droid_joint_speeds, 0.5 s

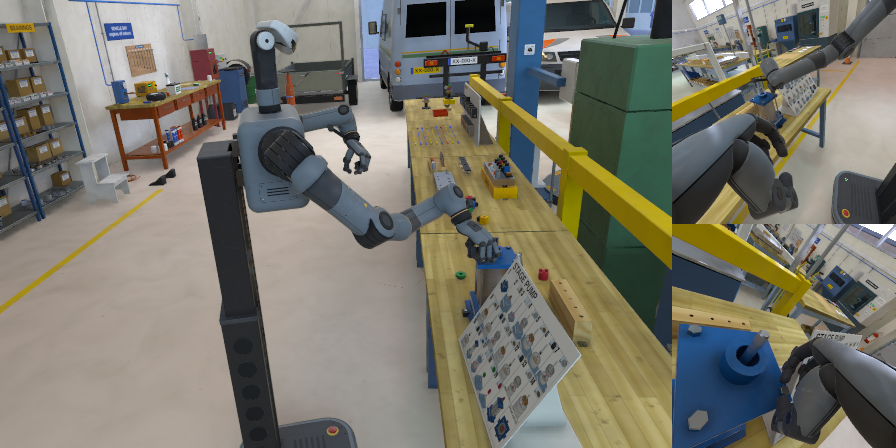R joints 40 8 -47 63 -4 -97 107, 633 -108 221, 3 -6 -100, 48 -87 7, 7, tips 17 29 107, 25 61 109, 6 44 71, -13 41 64. L joints -33 68 33 119 118 -84 -33, 332 381 393, -33 -28 -90, -64 77 0, 10, tips 18 -28 108, 26 -65 109, 6 -44 74, -13 -40 67. Torso joints 912. Base. Camera 46 -1383 933, 11 92 -38, 99 -14 -7

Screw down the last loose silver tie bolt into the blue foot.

[-0.26, 0.56, -0.10, 0.66, 0.20, 0.88, -1.06, 1.00, 0.000, 0.014, 0.000, -0.002, -0.021, 0.001, 0.000, 0.000, 0.006, 0.000, 0.000, 0.006, 0.01, 0.00, -0.01, -0.02, 0.00, 0.00, -0.01, 0.89, 0.000, 0.000, 0.000, 0.000, 0.000, 0.000, 0.000, 0.000, 0.000, 0.000, 0.000, 0.000, 0.000, 0.000, 0.000, 0.000]
